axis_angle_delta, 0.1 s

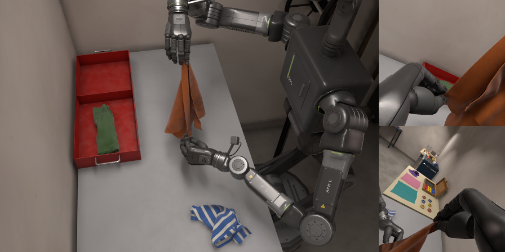R 449 -17 478, 6 43 -90, 11 89 44, 0, tips 15 45 125, 22 51 126, 5 49 126, -13 47 122, -28 49 109. L 454 58 177, 28 -93 -25, -95 -23 -21, 0, tips 12 -46 123, 22 -51 126, 2 -51 128, -13 -47 122, -27 -48 109. Base. Camera 573 825 1234, -10 -61 -79, -99 16 0

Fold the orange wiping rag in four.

right position: 0.9 -0.7 -0.3; rotation: 0.55 0.81 -0.21 0.6; thumb: 0.6 4.1 -2.5; index: -0.4 -2.7 -1.4; middle: 0.0 -1.4 -0.7; ring: 0.0 0.0 0.0; little: 0.0 0.0 0.0
left position: 0.7 -0.5 -0.3; rotation: 0.61 0.79 -0.06 0.4; thumb: 0.9 -3.6 -2.3; index: -0.4 2.5 -1.3; middle: 0.3 1.6 -1.0; ring: 0.0 -0.1 0.0; little: 0.0 -0.1 0.0
base: 0.0 0.1 0.0
